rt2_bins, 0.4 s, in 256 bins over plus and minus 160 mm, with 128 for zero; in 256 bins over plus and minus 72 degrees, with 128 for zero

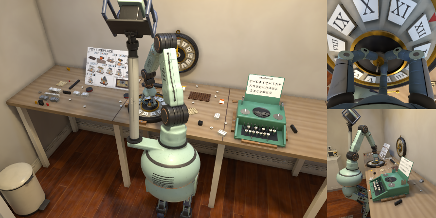R 292 255 817, 2 1 -100, 32 -95 0, 21, tips 0 -18 131, 16 7 131, -13 15 130. Base. Camera -1063 -245 1858, 77 23 -60, 27 -96 -2

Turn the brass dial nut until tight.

0 128 128 128 128 128 72 252 128 129 128 129 128 131 127 125 129 128 128 128
